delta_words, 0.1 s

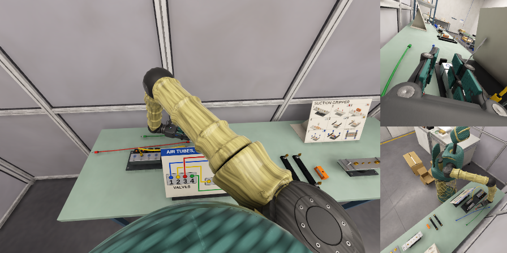R -16 717 616, 97 10 -22, -22 0 -98, 31. Base. Head -30 46. Camera 834, 0 72 69, 100 0 0

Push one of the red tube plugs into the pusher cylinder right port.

R left 7 down 24 away 14 ccw 10 tipleft 3 B500500500
